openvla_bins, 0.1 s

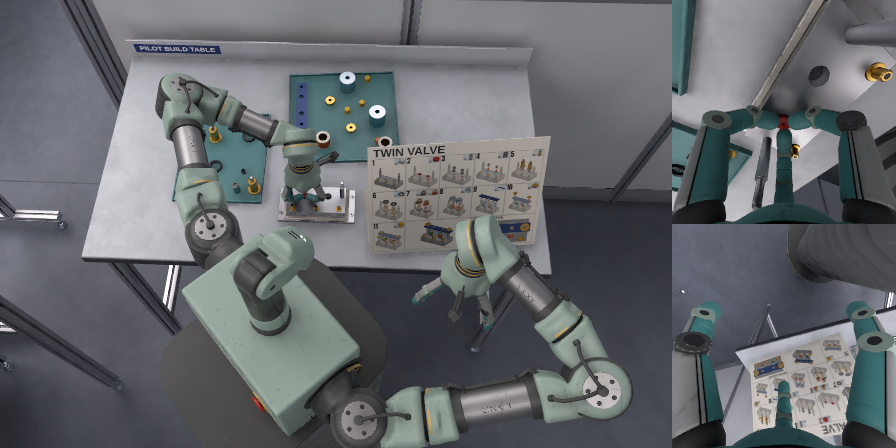R 240 137 1211, 2 46 89, -64 -68 36, 142, tips 0 -82 147, 71 41 147, -71 41 147. L -81 -73 1603, 1 46 89, 87 43 -23, 12, tips 0 14 133, 13 -7 133, -11 -6 132. Base. Camera 1436, -2 -45 -89

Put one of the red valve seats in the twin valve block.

128 128 128 128 128 128 255 128 128 128 128 128 128 128 128 128 128 128 128 128 128 128 0 128 130 129 130 126 129 126 126 130 128 128 128
